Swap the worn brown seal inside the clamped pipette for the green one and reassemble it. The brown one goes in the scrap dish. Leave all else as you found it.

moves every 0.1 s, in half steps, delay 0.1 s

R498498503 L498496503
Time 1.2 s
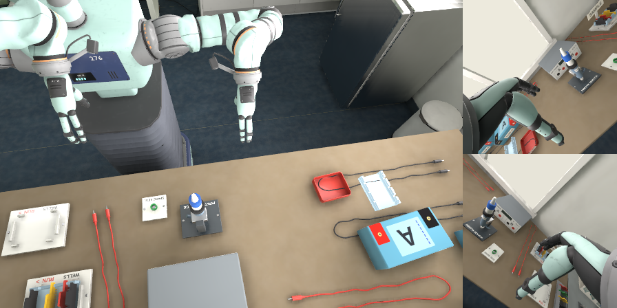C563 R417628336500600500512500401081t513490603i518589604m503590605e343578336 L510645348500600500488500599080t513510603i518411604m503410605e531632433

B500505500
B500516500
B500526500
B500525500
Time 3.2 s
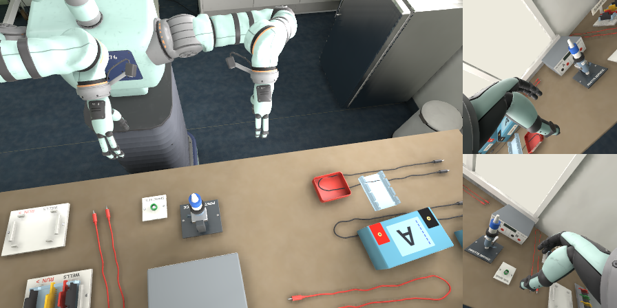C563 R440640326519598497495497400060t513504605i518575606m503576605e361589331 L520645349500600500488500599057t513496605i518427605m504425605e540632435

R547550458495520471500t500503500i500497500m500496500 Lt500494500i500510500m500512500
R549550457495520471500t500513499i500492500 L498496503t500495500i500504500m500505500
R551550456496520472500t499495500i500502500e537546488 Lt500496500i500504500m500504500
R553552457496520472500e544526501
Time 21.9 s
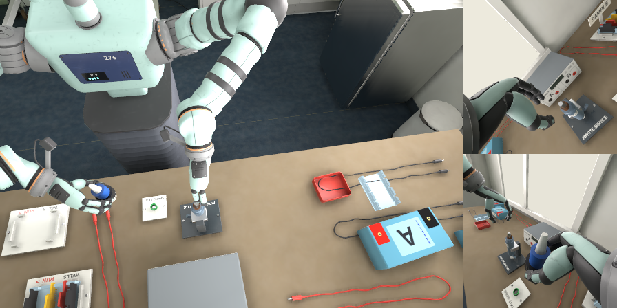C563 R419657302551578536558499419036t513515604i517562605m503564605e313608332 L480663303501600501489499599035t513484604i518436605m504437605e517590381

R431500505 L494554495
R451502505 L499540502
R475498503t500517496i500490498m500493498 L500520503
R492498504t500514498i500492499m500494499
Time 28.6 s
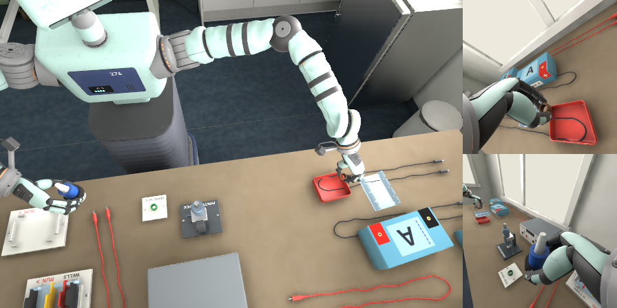C563 R405657303550579536559500419037t513514605i518563606m503564606e302618338 L592686328500600500428500570015t513476604i518448606m503449604e539623407

R498496503e498530493 Lt501490498i499508497e516582525
Re499526494 L496496502i499508497m501503499e509564512
R499498502e500522493 Lt502489497i499509497e505546504
R497500500e500518493 Le503532500
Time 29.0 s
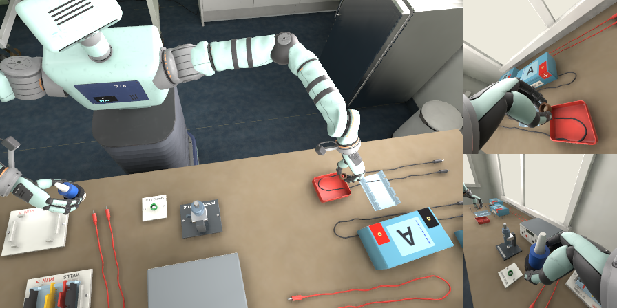C563 R405658303550579536559500419037t513514605i518563606m503564606e301624337 L592687328500600500428500570015t513476604i517449605m504449605e542639411

Re502512494 Lt502491498i500507498
Lt501492498i500506498m500502499
hold
hold
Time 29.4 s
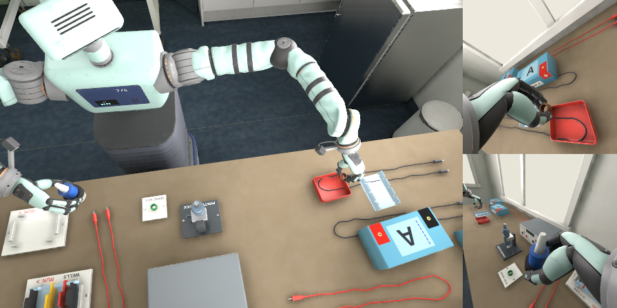C563 R405657303550579536559500419037t513514605i518563606m503564606e301625336 L592686328500600500428500570015t513476604i518448605m504449604e542641411

hold
L505534504
L511566506
L508560506
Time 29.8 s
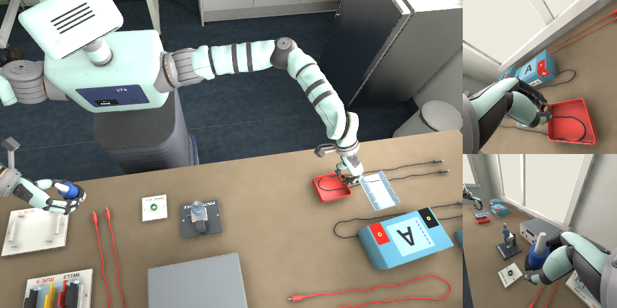C563 R405658303550579536559500419037t513514605i518563606m503564606e301625336 L593694328500600500428500570015t513476604i518448605m504449604e542640410

L500542503t501491498i499507498m500503499
L496520502t501489498i499508498
L495502504t501492498i499506498
Lm500502499
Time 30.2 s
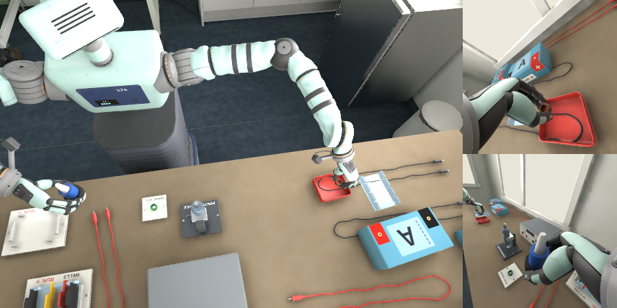C563 R405658303550579536559500419037t513514605i518563606m503564606e301625336 L594700328500600500428500570015t513476605i518448606m504449604e542639408

Li500506498
hold
hold
L496494505
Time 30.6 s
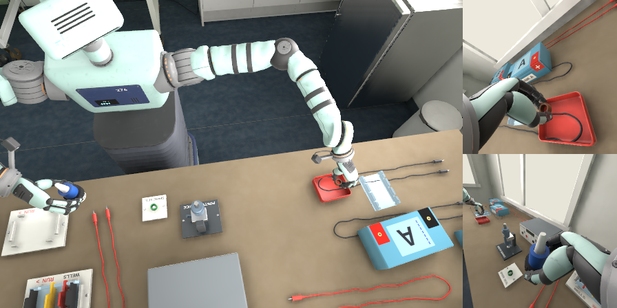C563 R405658303550579536559500419037t513514605i518563606m503564606e301625336 L594700328500600500428500570015t513477604i518448605m504449604e542639408

hold
hold
hold
Rt499508499i500495499m500497499 L495524506
L492550507
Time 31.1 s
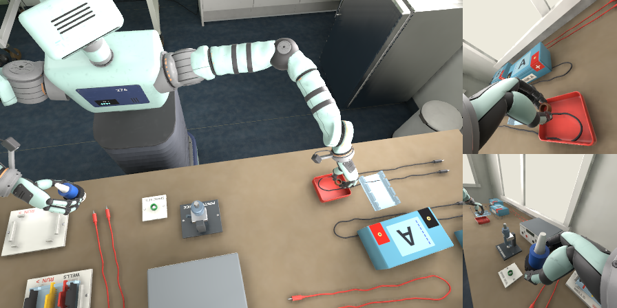C563 R405658303550579536559500419037t513514605i518563606m503564606e301625336 L594701328500600500428500570015t513477604i518448605m504449604e542639407

L494552508e484448442
L497540510t502490498i499507498m500503499
L494532508500498500500t502491498i499506498
L494520505t501492498m500502499
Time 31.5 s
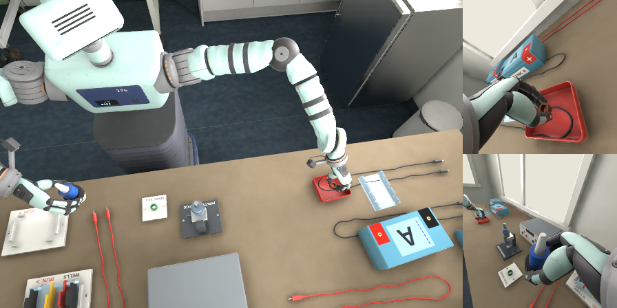C563 R405658302550579536559500419037t512514605i518563605m503564605e301626336 L593713329500600500428500570015t513476604i518448605m503450604e538631397

R499496504 L495510506
hold
hold
L498496503
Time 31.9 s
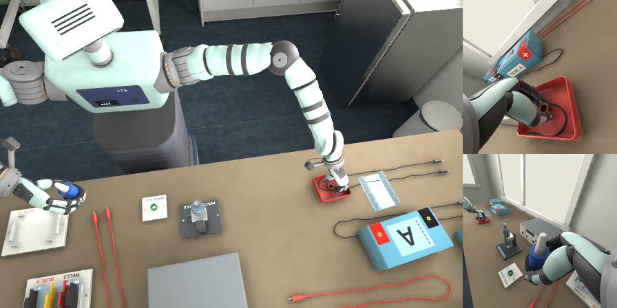C563 R405658303550579536559500419037t512514605i518563605m503564605e301626336 L593715330500600500428500569015t513477604i517448605m503450604e538631395

hold
Lt501490497i500507498m500503499
Lt501492498i500505499m500502499
Rt501508499 L498494503t500497500i500502500m500501500
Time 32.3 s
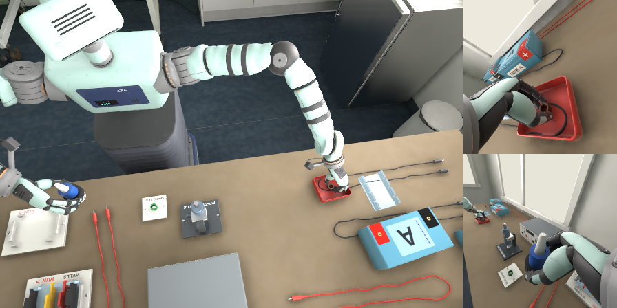C563 R405658303550579536559500419037t512514605i518563605m503564605e301626336 L593715330500600500428500569015t513476604i518448605m503450604e538631395

Lt500501500i500499500m500499500
L496494502t500502500i500499500m500498500
Lt500502500i500498500m500497500
Lt500502500i500497500m500497500
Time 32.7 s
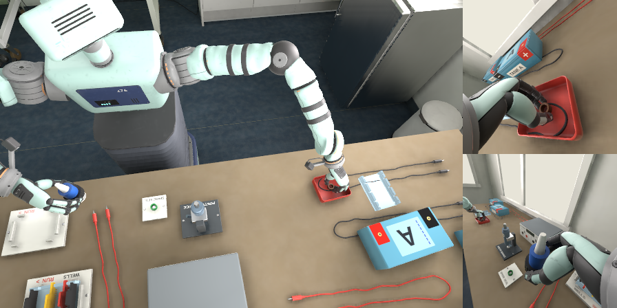C563 R405658303550579536559500419037t512514605i518563605m503564605e301626336 L593715330500600500428500569019t513479605i518447606m503448604e538631395

L496490502t500505500i499492500m500493501
L498474503t500508500i500488500m500489501
L495458504500502500500t500506500i500491500
L490444503e524556577
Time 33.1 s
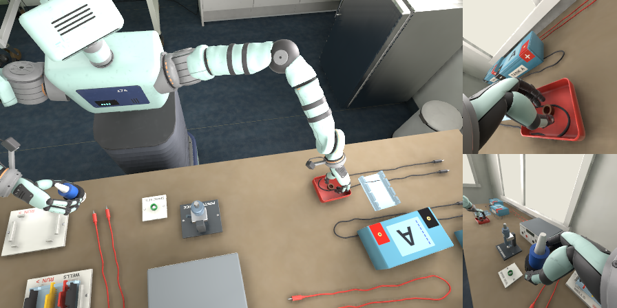C563 R405658303550579536559500419037t513514605i518563605m503564605e301626336 L593711329500600500428500570035t513485605i518437606m503438605e540633400

L492432504m500497500
L490420510
L466410504
L442414503500506500500
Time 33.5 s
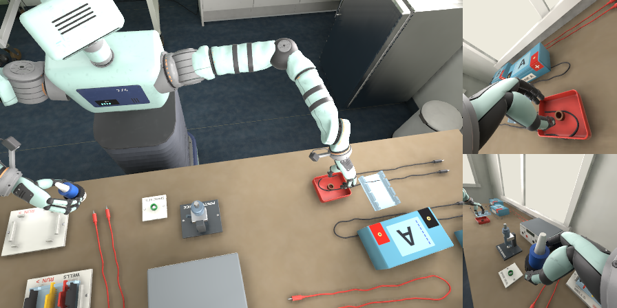C563 R405658303550579536559500419037t513514605i518563605m503564605e301626336 L590695330500600500428500570038t513486605i518435606m503435605e542643414

L418430505500514500500
L400454506500520500500
L392474506500520500500
L388484505502518501500
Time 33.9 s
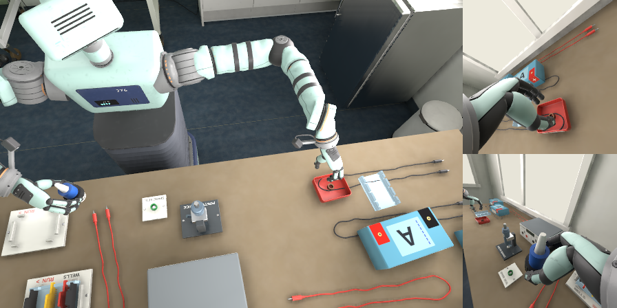C563 R405658303550579536559500419037t513514605i518563605m503564605e301626336 L570684331501600499437501578038t513486605i518435606m503435605e542648422

L386488503502518504500
L386490503502520504500
L385490505500520503500
L385490505502518501500
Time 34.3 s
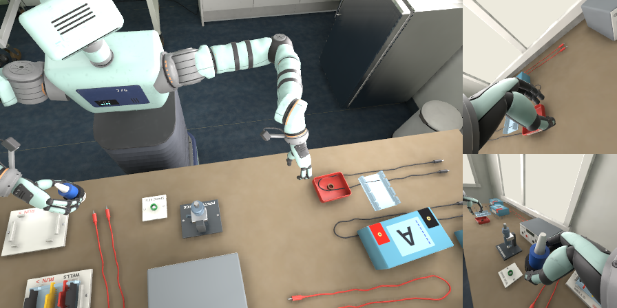C563 R405658303550579536559500419037t513514605i518563605m503564605e301626336 L547682331501600499448501585038t513486605i518435606m503435605e541649425

L385490505502518501500
L385490505502520504500
L385490505502520504500
L385492505500520503500
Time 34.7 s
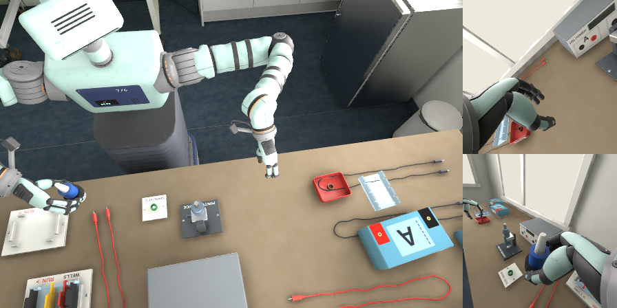C563 R405658303550579536559500419037t513514605i518563605m503564605e301626336 L523680332501600499459501591038t513486605i518435606m503435605e542646422

L385492505500520503500
L384490507503518502500
L385490508503518502500
L404494507503516502500
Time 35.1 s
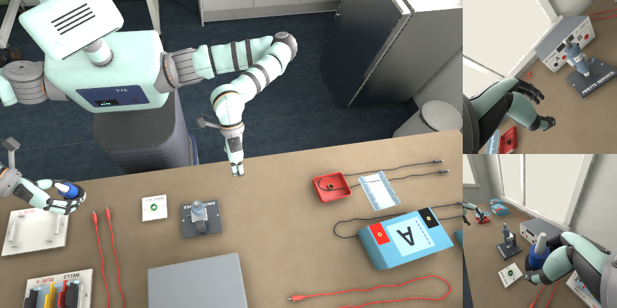C563 R405658303550579536559500419037t513514605i518563605m503564605e301626336 L499678332501600499472501596038t513486605i518435606m503435605e541637412

L435498503502512504500
L456500501502508504500
L466498502502506501500
L468496503500506500500
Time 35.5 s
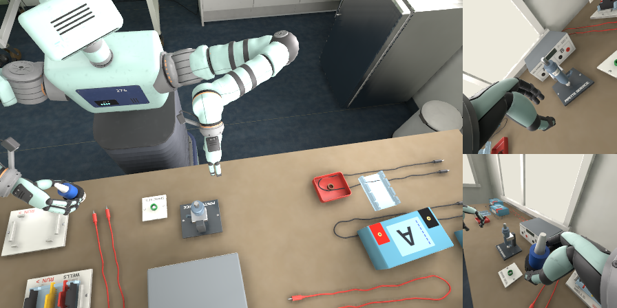C563 R405658303550579536559500419037t513514605i518563605m503564605e301626336 L488678332500600500478500598038t513486605i518435606m503435605e539631405

L466496499502506501500
L462498496502506501500e491482463
L442500491499510502500e484486439
L412506483499516502500e469478408
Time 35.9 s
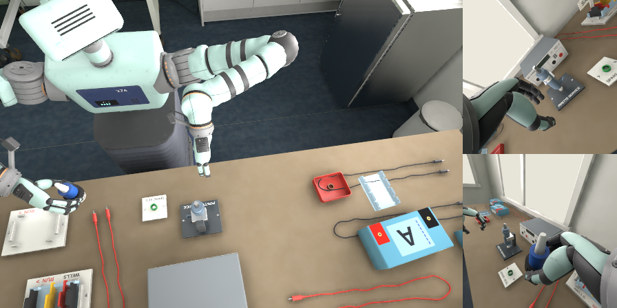C563 R405658303550579536559500419037t513514605i518563605m503564605e301626336 L479678331501600500483500599038t513486605i518435606m503435605e537627396

L395510470500518503500e450462391
L399516460500516500500e433456393
L404518454498516499500e431470399
L411518452499516502500
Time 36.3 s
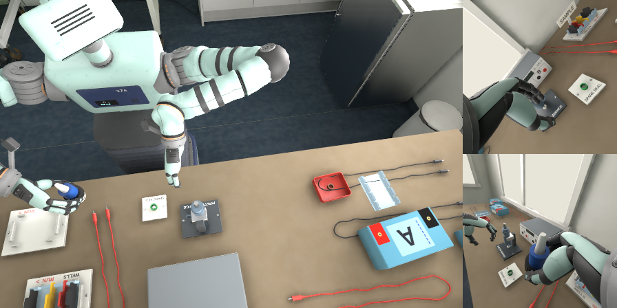C563 R405658302550579536559500419037t513514605i518563605m503564605e301626336 L457681322501600500496500600038t513486605i518435606m503435605e524619373

L442514468499510502500
L479504489
hold
hold
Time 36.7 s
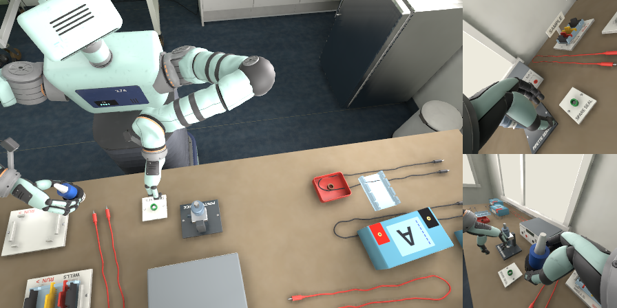C563 R405658303550578536559500419037t513514605i518563605m503564605e301626336 L449683317500600500500500600038t513486605i518435606m503435605e517618366

hold
hold
L502498501
L504498501
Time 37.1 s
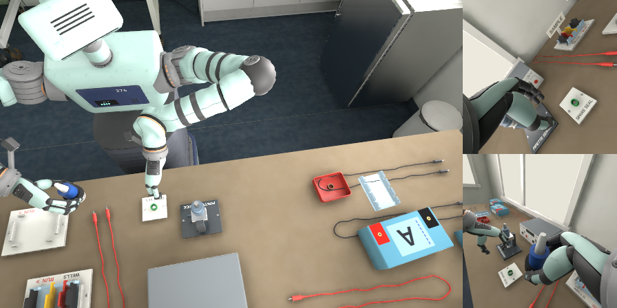C563 R405658303550578536559500419037t513514605i518563605m503564605e301626336 L450684317500600500500500600038t513486605i518435606m503435605e518618366

Rt502508499m501497500 L504498501
hold
hold
hold
